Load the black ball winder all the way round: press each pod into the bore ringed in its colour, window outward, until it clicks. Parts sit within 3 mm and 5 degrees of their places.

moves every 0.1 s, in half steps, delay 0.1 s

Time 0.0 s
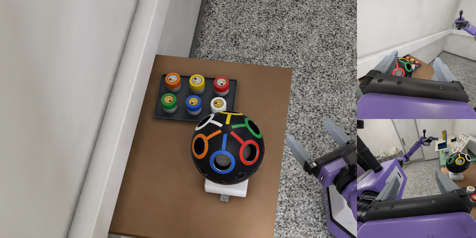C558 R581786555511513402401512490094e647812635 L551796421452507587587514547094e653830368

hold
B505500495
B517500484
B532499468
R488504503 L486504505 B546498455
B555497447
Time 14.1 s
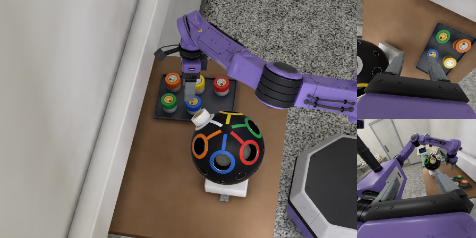C558 R561786580487513402402512515094e644812641 L480859493484596476495523597062e535785439

L505598550540520522500
L505592536532516517500
L506580524523512512500
L505556512
L503534506
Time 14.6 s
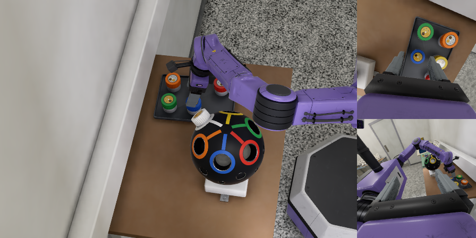C558 R561786580487513402402512515094e644812641 L480877501471596499505502600062e533793433

hold
hold
hold
hold
L502518500e496514500
L504538502
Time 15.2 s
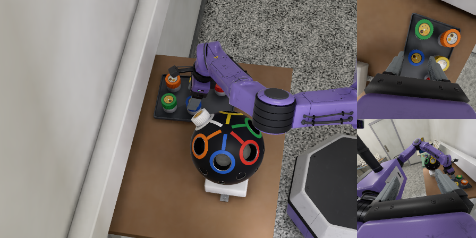C558 R561786580487513402402512515094e644812641 L480879502471596502506500600062e533794433

L504552502
L502552502
L500538500
hold
hold
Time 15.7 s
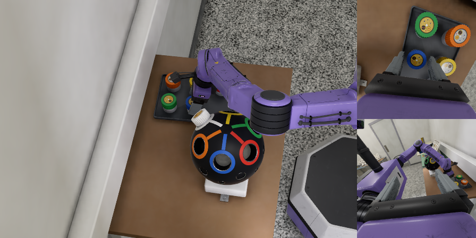C558 R560786580487513402402512515094e644812641 L481888502471596501506500600062e531798434

hold
hold
L500500500500500500460
L500500500500500500460
L500500500500500500460
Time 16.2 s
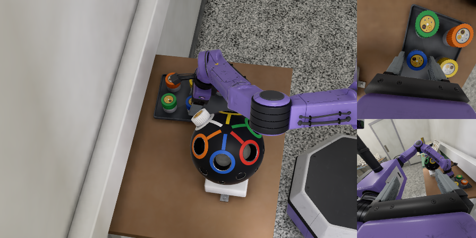C558 R561786580487513402402512515094e644812641 L481889502471596502506500600046e531798434

L500500500500500500490
L500484500500500500490
L500454500502500500490
L496416498504498498500e514470477
L489386493508494495500e517466470
L481370486511488491500
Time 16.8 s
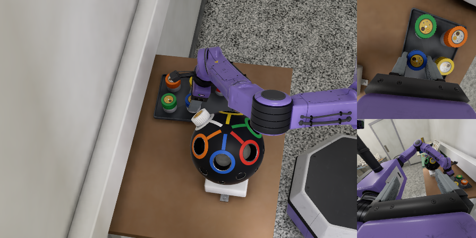C558 R560786580487513402402512515094e644812641 L480881502471596503505499600046e533794432

L473364472517482486500
L472366456523478484500
L473368442525476484500
L477376426525476484500e534486435
L480380415524476482500
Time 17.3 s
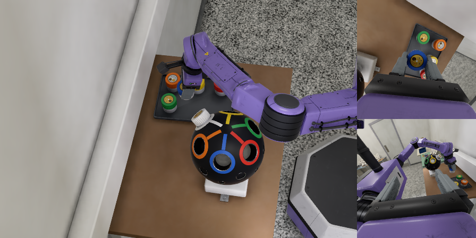C558 R560786580487513402402512515094e644812641 L475856495478597511492487599046e539788422

L485388405524476482500
L491396398526476482500
L496404390526476482500
L501410383526476482500
L507418379524476482500
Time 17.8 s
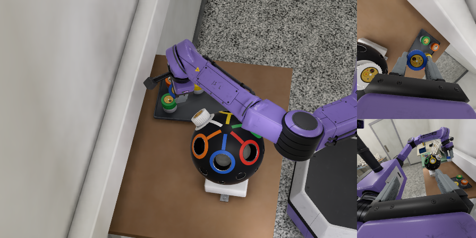C558 R560786580487513402402512515094e644812641 L473835476487596526474472592046e547788409

L513426374524476482500
L518434372524476482500
L524442367524476482500
L530450365524476482500e549538443
L536460364524476482500e551542445
